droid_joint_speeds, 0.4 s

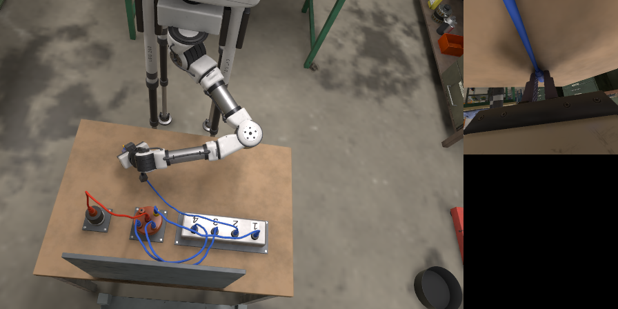R joints -51 76 106 122 -109 -68 -107, 503 -186 16, -49 -45 -75, 68 -73 0, 13. Torso joints 648. Base. Camera 1092 66 1256, -45 11 -88, -7 98 16

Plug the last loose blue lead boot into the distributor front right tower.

[-0.04, 0.04, -0.08, 0.09, 0.01, 0.00, 0.00, 1.00, 0.000, 0.000, 0.000, 0.000]
